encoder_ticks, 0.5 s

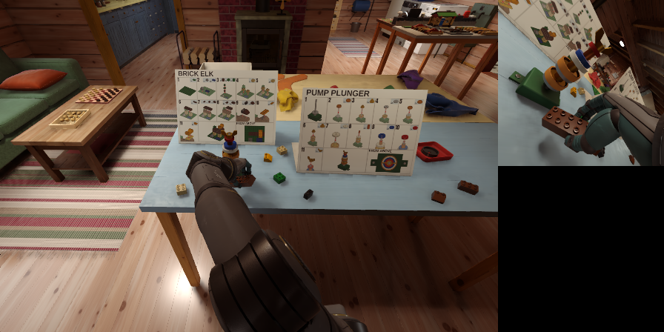R joints 95 -27 118 102 -31 51 79, 497 129 858, 10 -24 -97, 81 -55 22, 27, tips 13 18 104, 20 58 106, 6 58 105. Torso joints 365. Base. Head -5 42. Camera 23 152 1344, 74 -7 -67, -9 -100 0
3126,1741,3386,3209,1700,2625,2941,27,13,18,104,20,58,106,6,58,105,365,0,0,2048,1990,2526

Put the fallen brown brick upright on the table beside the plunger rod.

3075,1758,3350,3251,1742,2552,3179,13,14,29,102,19,52,104,5,52,103,365,0,0,2048,1991,2528
